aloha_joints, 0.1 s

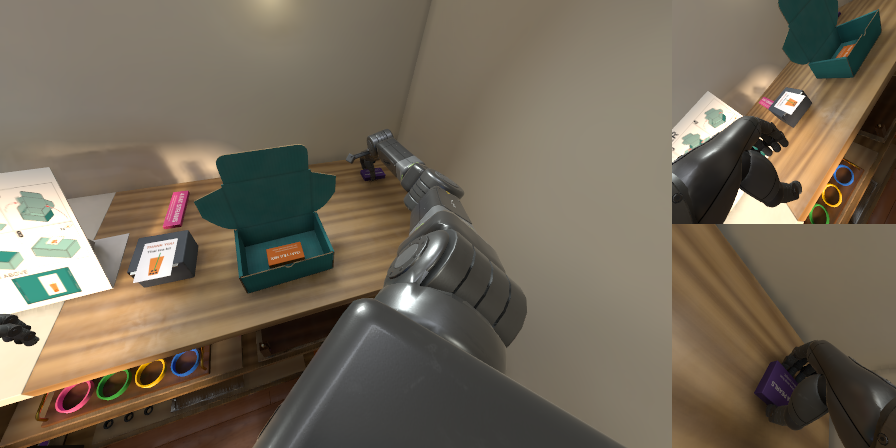R joints 26 66 -8 44 47 -48 -1, 382 -818 817, -17 -22 -96, 80 -60 0, 50, tips 16 14 125, 20 79 125, 4 78 125, -13 76 121, -28 90 109. L joints 89 52 -89 100 103 -45 -24, 504 134 953, 6 -12 -99, -43 89 -14, 52, tips 15 -13 124, 21 -80 126, 4 -80 125, -12 -80 122, -27 -83 109. Torso joints 281. Base. Head -56 46. Camera 61 -68 1370, 36 -58 -73, -82 -56 4
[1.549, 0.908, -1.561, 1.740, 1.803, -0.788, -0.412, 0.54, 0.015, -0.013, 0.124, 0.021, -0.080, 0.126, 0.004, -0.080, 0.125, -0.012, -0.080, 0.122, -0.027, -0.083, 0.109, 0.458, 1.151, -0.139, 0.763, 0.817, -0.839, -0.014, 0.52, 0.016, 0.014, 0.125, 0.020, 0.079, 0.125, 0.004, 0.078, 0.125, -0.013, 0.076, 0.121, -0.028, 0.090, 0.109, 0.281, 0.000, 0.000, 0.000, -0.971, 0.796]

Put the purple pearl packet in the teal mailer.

[1.549, 0.909, -1.560, 1.741, 1.803, -0.788, -0.412, 0.55, 0.015, -0.013, 0.124, 0.021, -0.080, 0.126, 0.004, -0.081, 0.126, -0.012, -0.081, 0.122, -0.027, -0.083, 0.110, 0.421, 1.189, -0.111, 0.813, 0.875, -0.865, -0.058, 0.36, 0.016, 0.031, 0.122, 0.021, 0.069, 0.124, 0.004, 0.072, 0.124, -0.013, 0.073, 0.121, -0.028, 0.090, 0.109, 0.281, 0.000, 0.000, 0.000, -0.970, 0.796]
